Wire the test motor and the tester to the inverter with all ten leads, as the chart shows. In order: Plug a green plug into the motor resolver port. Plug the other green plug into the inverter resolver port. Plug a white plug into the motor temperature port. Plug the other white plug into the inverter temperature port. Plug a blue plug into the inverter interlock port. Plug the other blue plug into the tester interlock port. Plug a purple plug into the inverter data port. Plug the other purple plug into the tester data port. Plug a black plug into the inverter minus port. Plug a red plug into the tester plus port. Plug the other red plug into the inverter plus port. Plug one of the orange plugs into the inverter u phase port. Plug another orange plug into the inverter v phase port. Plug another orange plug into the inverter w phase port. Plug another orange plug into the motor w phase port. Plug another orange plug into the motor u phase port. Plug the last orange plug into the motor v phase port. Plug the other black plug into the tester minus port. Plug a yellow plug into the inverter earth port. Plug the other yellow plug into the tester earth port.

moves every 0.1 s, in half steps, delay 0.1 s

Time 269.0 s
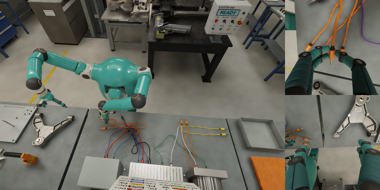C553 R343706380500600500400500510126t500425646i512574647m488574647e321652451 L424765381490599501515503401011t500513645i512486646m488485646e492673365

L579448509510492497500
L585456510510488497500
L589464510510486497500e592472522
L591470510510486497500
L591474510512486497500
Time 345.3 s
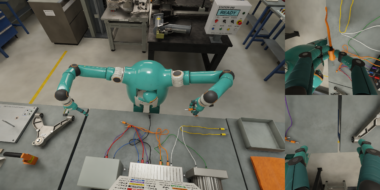C553 R377724372500600500400500509126t500425646i512574647m488574647e370683444 L586709371491597523489522403009t500512645i512485646m488485647e641669410

Lt500483492i500513495m500516494
Lt500484492i500512495m500515494
hold
Lt500483492i500513495m500516494
Lt500484492i500512495m500515494
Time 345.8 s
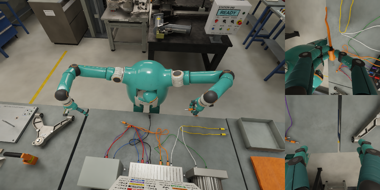C553 R377724372500600500400500509126t500425646i512574647m488574647e370683444 L586709371491597523489522403009t500512645i512485646m488485647e641669410

hold
hold
Lt500484493
hold
hold
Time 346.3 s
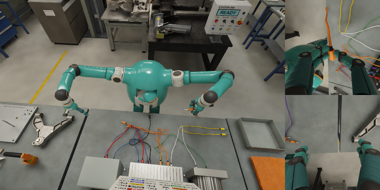C553 R377724372500600500400500509126t500425646i512574647m488574647e370683444 L586709371491597523489522403009t500512645i512485646m488485647e641669410

hold
Lt500483492i500513495m500516494
Lt500482491i500514494m500517493
Lt500484492i500512495m500515494
hold
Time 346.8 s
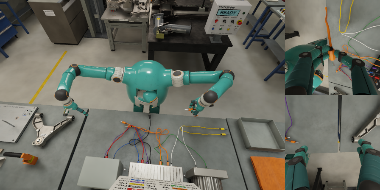C553 R377724372500600500400500509126t500425646i512574647m488574647e370683444 L586709371491597523489522403009t500512645i512485646m488485647e641669410

hold
hold
hold
hold
hold
